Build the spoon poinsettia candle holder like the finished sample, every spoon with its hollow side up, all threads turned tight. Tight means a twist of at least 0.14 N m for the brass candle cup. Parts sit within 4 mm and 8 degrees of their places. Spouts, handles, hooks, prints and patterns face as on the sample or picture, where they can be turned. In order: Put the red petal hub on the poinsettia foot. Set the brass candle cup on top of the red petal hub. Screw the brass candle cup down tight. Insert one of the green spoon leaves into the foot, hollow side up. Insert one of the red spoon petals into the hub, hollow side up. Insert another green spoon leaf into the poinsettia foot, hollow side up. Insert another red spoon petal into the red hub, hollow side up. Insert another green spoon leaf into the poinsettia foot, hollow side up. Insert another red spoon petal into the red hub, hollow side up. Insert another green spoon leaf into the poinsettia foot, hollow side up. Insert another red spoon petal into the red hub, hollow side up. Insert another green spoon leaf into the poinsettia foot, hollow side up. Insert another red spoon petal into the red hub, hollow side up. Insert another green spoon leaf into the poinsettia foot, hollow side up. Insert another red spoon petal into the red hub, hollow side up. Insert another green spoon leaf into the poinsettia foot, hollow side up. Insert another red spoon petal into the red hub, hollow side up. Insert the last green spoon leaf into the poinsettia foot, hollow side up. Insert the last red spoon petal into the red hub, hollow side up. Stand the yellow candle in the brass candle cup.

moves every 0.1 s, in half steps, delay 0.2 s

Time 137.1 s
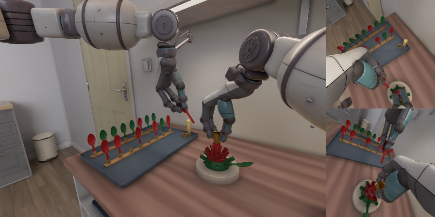C513 R540546366500600501456499590020t521538653i534579654m509578654e569525237 L514526387543586472562449440000t521451653i533439654m509436654e395454381

Rt500493500i500507500m500508500
Rt500491500i500509500m500510501
Rt500494500i500505500m500506501
hold
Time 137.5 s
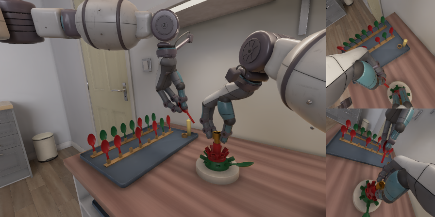C513 R540547366500600500456500590027t521535653i533583654m509582653e569525237 L514526387543586472562449440000t521451653i533439654m509436654e395454381

hold
hold
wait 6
R500500500500508500500
R500498500500516500500
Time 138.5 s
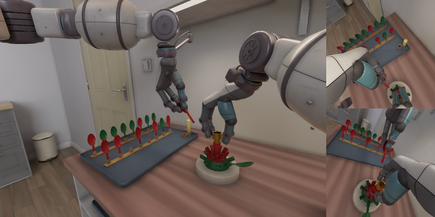C513 R540547366500600500456500590038t521529653i533588654m509588654e569525237 L514526387543586472562449440000t521451653i533439654m509436654e395454381

R500498500500526500500
R500498500500534500500e505498490 Li498511496
R500498500500542500500
R502496499500548500500
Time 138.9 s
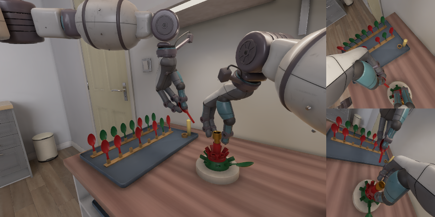C513 R540547366500600500470500595038t521529653i533588654m509588654e569525236 L514526387543586472562449440000t521451653i533439654m509436654e395454381

R500498500500550500500
R500498500500550500500
R500498500500544500500 Lt503482493i497508496
R500498500499536498500
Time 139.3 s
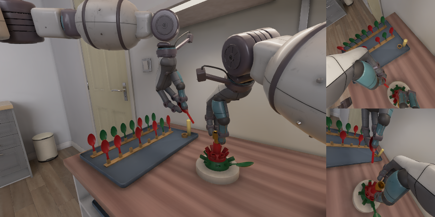C513 R540546366499600500505500600038t521529653i533588654m509588654e569526235 L514526387543586472562449440000t521451653i534440654m509436654e395454381

R498498501499526498500
R501498502499518498500
R500500500500510500500 Lt503483494i497511496
R500500500
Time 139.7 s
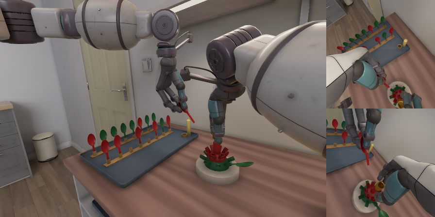C513 R540546366500600500529500596038t521529653i533588654m509588654e568528237 L514526387543586472562449440000t521450653i534438654m509436654e395454381

hold
hold
R498500501t501501500m500498500
Rt501505500i500496500m500495500
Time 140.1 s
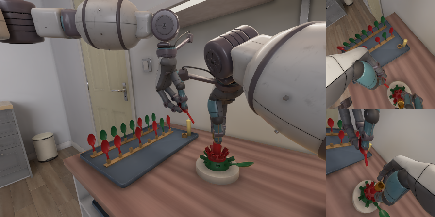C513 R540546366500600500532500595038t521529653i533588654m509588654e567528238 L514526387543586472562449440000t521451653i534439654m509436654e395454381

R498500501t501508500i500493500m500492500
Rt500510500i500490500
Rt500503500i500494500m500495500
Rt500497500i500496500m500495500
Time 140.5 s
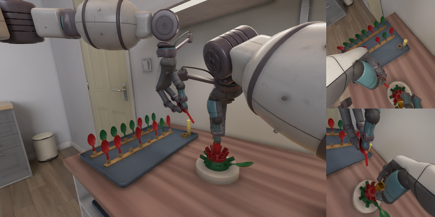C513 R540546366500600500532500595027t522535653i533583654m509581655e567528238 L514526387543586472562449440000t521451653i534439654m509436654e395454381

Rt500505499m500498499
Rt501519495i499492498m500493497
Rt502521494i499491497m500493496
Rt502520494i499491497m500492497
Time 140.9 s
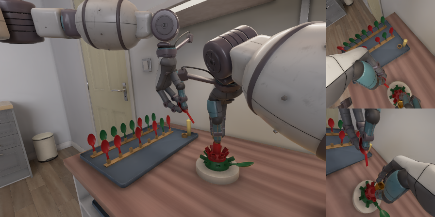C513 R540546366500600500532500595019t521538653i533578654m509576654e567528238 L514526387543586472562449440000t521451653i534439654m509436654e395454381

R500500500t502521493i498489496m499491496
Rm499492496
Rt502521493i498488496m499491496
Rm500491497
R500498500
R500486500e505486503
R500476500500498500500t502520494i498489497
R500476500502486499500t503521493
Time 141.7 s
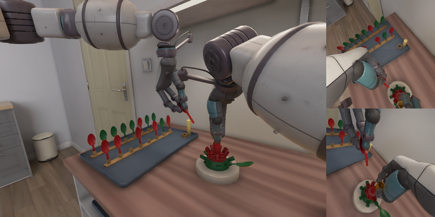C513 R540546366500600500532500595017t521539652i534577654m509576654e567527238 L514526387543586472562449440000t521451653i534439654m509436654e395454381

R499480498502474499500t503523493i498487496m499490496
R499486498500462500500t503524492i498485495m499488495
R499480498500454500500
R500480500500450500500t502521493i498487496m500490496
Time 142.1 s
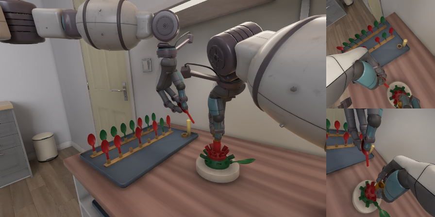C513 R540544366500600500522500597017t522539653i534578655m509576654e569526237 L514526387543586472562449440000t521451653i534439654m509436654e395454381

R500484500501448502500t502519494i498488496m500491496
R499490498501450502500t502518495m500492497
R499490498503452501500t502517495i498489497
R497488499502460499500t501516495i498490497m500493497
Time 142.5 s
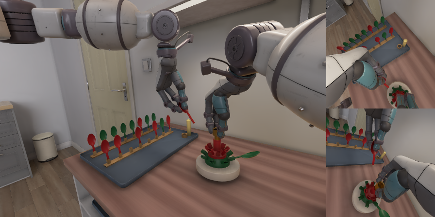C513 R540543366500600499486501599017t522539653i534578655m509575654e570524236 L514526387543586472562449440000t521451653i534439654m509436654e395454381

R497488499500470500500t501515496i498491497m500494497
Rt501513496i499492497e502490508
R497492499501496502500t501512497m500495498
R499500498t501511497i499493498
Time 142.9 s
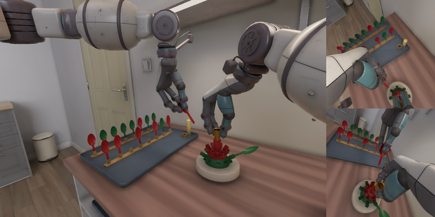C513 R540542366500600500456500590018t522538653i534578655m509576655e570522238 L514526387543586472562449440000t521451653i534439654m509436654e395454381

R499508498500500500500
R499512498
R497510499
Rt501511497m499496498 Lt504482494i496510495
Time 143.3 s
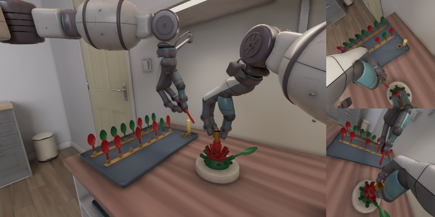C513 R540544366500600500456500590018t522538653i534578655m509576655e570523238 L514526387543586472562449440000t521451653i534439654m509436654e395454381

R500508500498500501500
Rt502513497
Rt502514496i499493498m500496498
R500516500t502511497i499494498
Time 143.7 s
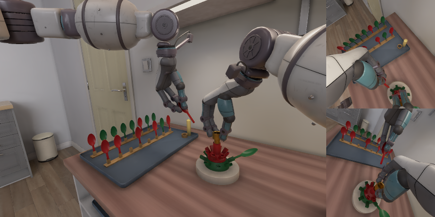C513 R540545366500600501456499590018t521538653i534577655m508575654e569524238 L514526387543586472562449440000t521451653i533439654m509436654e395454381

Rt500504499i500498499m500499499
Rt500499500i500501500m500500501
Rm500501500
Rt500499500i500501500m500501500
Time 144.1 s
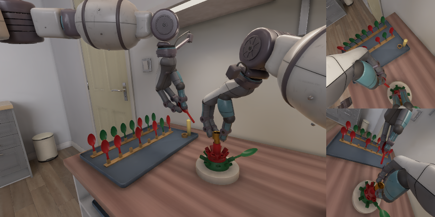C513 R540545366500600501456499590018t521537653i534577654m509575653e569524238 L514526386543586472562449440000t521450653i533438654m509436654e395454381

R501506497t500499500i500501500m500502500
Rt500497500i500504500m500504500
Rt500494500i499508500m500509500
Rt500493500i499509500m500511501
